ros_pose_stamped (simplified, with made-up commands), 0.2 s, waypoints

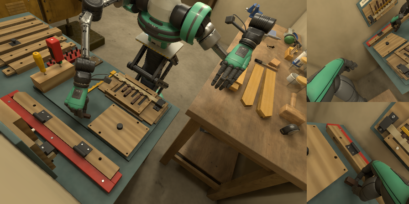R 673 33 865, 0 1 -100, 92 38 1, 2, tips 15 34 124, 16 58 125, 6 45 63, -10 42 57, -22 41 51. L 314 441 1141, 0 0 -100, -100 1 0, 96, tips 15 12 123, 21 -106 124, 4 -106 125, -13 -107 122, -28 -104 102. Base. Camera 907 410 1515, -61 -20 -77, -54 82 21
right_pose: {position: {x: 0.6726, y: 0.0333, z: 0.8647}, orientation: {x: -0.555, y: -0.832, z: -0.005, w: 0.000}}
right_gripper: {position: 0.0023}
right_thumb: {thumb_x: 0.0153, thumb_y: 0.0344, thumb_z: 0.1240}
right_index: {index_x: 0.0165, index_y: 0.0584, index_z: 0.1253}
right_middle: {middle_x: 0.0064, middle_y: 0.0448, middle_z: 0.0628}
right_ring: {ring_x: -0.0102, ring_y: 0.0417, ring_z: 0.0567}
right_little: {little_x: -0.0218, little_y: 0.0413, little_z: 0.0515}
left_pose: {position: {x: 0.3140, y: 0.4412, z: 1.1408}, orientation: {x: 0.704, y: -0.711, z: 0.002, w: 0.001}}
left_gripper: {position: 0.0960}
left_thumb: {thumb_x: 0.0150, thumb_y: 0.0120, thumb_z: 0.1231}
left_index: {index_x: 0.0211, index_y: -0.1057, index_z: 0.1242}
left_middle: {middle_x: 0.0040, middle_y: -0.1062, middle_z: 0.1253}
left_ring: {ring_x: -0.0126, ring_y: -0.1069, ring_z: 0.1215}
left_little: {little_x: -0.0282, little_y: -0.1044, little_z: 0.1022}
base: {forward: 0.0000, left: 0.0000, turn_left: 0.000}

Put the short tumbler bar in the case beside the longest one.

right_pose: {position: {x: 0.6728, y: 0.0334, z: 0.8733}, orientation: {x: -0.555, y: -0.832, z: -0.004, w: 0.001}}
right_gripper: {position: 0.0000}
right_thumb: {thumb_x: 0.0159, thumb_y: 0.0444, thumb_z: 0.1207}
right_index: {index_x: 0.0169, index_y: 0.0483, index_z: 0.1211}
right_middle: {middle_x: 0.0064, middle_y: 0.0448, middle_z: 0.0627}
right_ring: {ring_x: -0.0106, ring_y: 0.0420, ring_z: 0.0565}
right_little: {little_x: -0.0215, little_y: 0.0414, little_z: 0.0512}
left_pose: {position: {x: 0.3140, y: 0.4413, z: 1.1408}, orientation: {x: 0.707, y: -0.707, z: 0.000, w: 0.000}}
base: {forward: 0.0000, left: 0.0004, turn_left: 0.001}
